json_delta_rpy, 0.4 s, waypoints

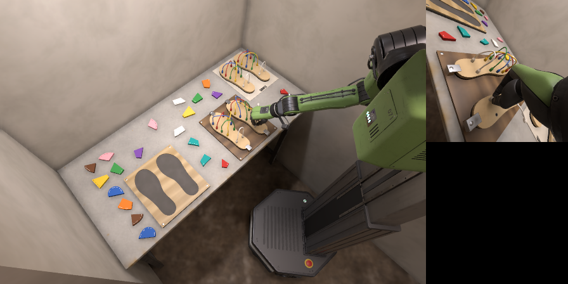R 331 -329 55, 4 -15 -99, 99 -10 6, 0, tips 14 39 124, 17 53 126, 6 44 66, -10 42 59. Base. Camera 468 384 1105, 5 -49 -87, -99 -11 1

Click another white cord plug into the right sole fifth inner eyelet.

{"arm": {"position": {"x": -1.9, "y": -2.7, "z": -9.4}, "rotation": {"roll": -0.2, "pitch": 0.3, "yaw": -0.1}, "thumb": {"thumb_x": 2.8, "thumb_y": 8.9, "thumb_z": -2.6}, "index": {"index_x": 1.7, "index_y": -10.9, "index_z": -3.9}, "middle": {"middle_x": 0.0, "middle_y": -0.2, "middle_z": -0.5}, "ring": {"ring_x": 0.0, "ring_y": 0.0, "ring_z": -0.5}}, "base": {"forward": 0.0, "left": 0.0, "turn_left": 0.1}}
